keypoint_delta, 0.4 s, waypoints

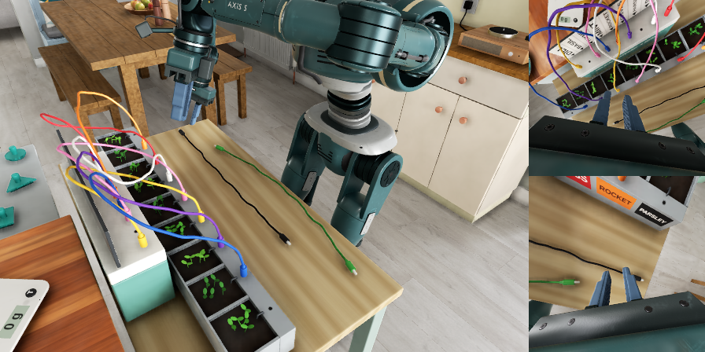R -239 577 1049, -33 94 -13, -89 -27 36, 22. L -163 341 650, -26 95 -19, 10 22 97, 22. Base. Camera 673, 0 61 79, 100 0 0

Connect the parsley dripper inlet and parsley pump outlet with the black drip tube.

R514512503513503585507500557 L577551541583502471559499478 B500500500
